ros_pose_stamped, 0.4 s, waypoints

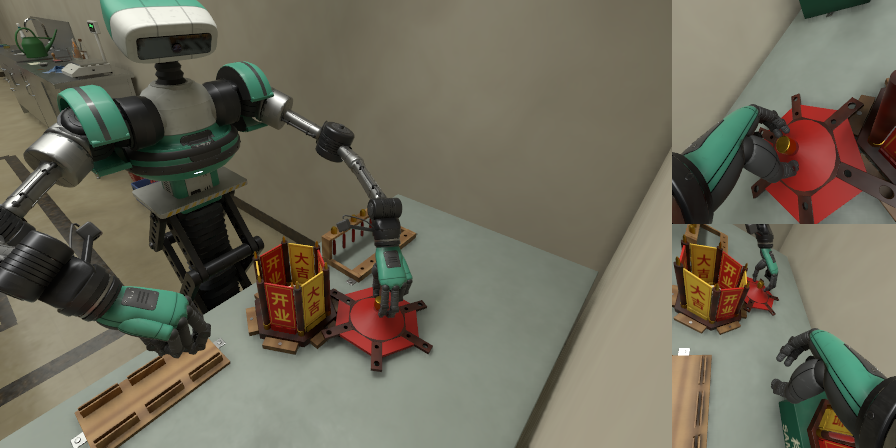R 543 -322 237, -1 2 -100, 56 83 1, 28, tips 15 25 124, 24 68 125, 6 68 125, -10 40 66, -21 40 60. L 629 95 71, -7 -6 -100, -83 56 3, 46, tips 15 -16 124, 24 -77 126, 7 -77 125, -10 -40 66, -21 -39 59. Base. Camera 962 -414 689, -57 61 -55, 73 68 -1
right_pose: {position: {x: 0.5428, y: -0.3219, z: 0.2372}, orientation: {x: -0.294, y: -0.956, z: -0.007, w: 0.008}}
right_gripper: {position: 0.0282}
right_thumb: {thumb_x: 0.0151, thumb_y: 0.0250, thumb_z: 0.1242}
right_index: {index_x: 0.0241, index_y: 0.0680, index_z: 0.1251}
right_middle: {middle_x: 0.0060, middle_y: 0.0685, middle_z: 0.1252}
right_ring: {ring_x: -0.0100, ring_y: 0.0399, ring_z: 0.0660}
right_little: {little_x: -0.0211, little_y: 0.0395, little_z: 0.0596}
left_pose: {position: {x: 0.6288, y: 0.0948, z: 0.0705}, orientation: {x: 0.470, y: -0.881, z: 0.008, w: 0.045}}
left_gripper: {position: 0.0458}
left_thumb: {thumb_x: 0.0148, thumb_y: -0.0165, thumb_z: 0.1245}
left_index: {index_x: 0.0237, index_y: -0.0772, index_z: 0.1256}
left_middle: {middle_x: 0.0067, middle_y: -0.0774, middle_z: 0.1252}
left_ring: {ring_x: -0.0100, ring_y: -0.0403, ring_z: 0.0658}
left_little: {little_x: -0.0211, little_y: -0.0394, little_z: 0.0593}
base: {forward: 0.0000, left: 0.0000, turn_left: 0.000}

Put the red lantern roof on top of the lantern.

right_pose: {position: {x: 0.5426, y: -0.3218, z: 0.2373}, orientation: {x: -0.294, y: -0.956, z: -0.007, w: 0.008}}
right_gripper: {position: 0.0283}
right_thumb: {thumb_x: 0.0152, thumb_y: 0.0251, thumb_z: 0.1242}
right_middle: {middle_x: 0.0060, middle_y: 0.0681, middle_z: 0.1252}
right_ring: {ring_x: -0.0101, ring_y: 0.0402, ring_z: 0.0656}
right_little: {little_x: -0.0209, little_y: 0.0395, little_z: 0.0597}
left_pose: {position: {x: 0.6295, y: 0.0946, z: 0.0691}, orientation: {x: 0.470, y: -0.881, z: 0.009, w: 0.045}}
left_gripper: {position: 0.0415}
left_thumb: {thumb_x: 0.0148, thumb_y: -0.0205, thumb_z: 0.1245}
left_index: {index_x: 0.0237, index_y: -0.0732, index_z: 0.1256}
left_middle: {middle_x: 0.0067, middle_y: -0.0744, middle_z: 0.1252}
left_ring: {ring_x: -0.0097, ring_y: -0.0406, ring_z: 0.0663}
left_little: {little_x: -0.0208, little_y: -0.0394, little_z: 0.0594}
base: {forward: 0.0001, left: 0.0000, turn_left: 0.000}
